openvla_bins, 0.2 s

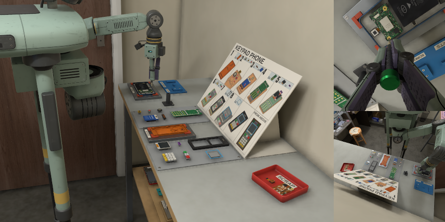R -60 -153 1464, -4 91 42, 33 -39 86, 6. Base. Camera 1420, 3 -91 -42

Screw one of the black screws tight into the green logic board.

128 129 128 129 128 128 1 128 128 128
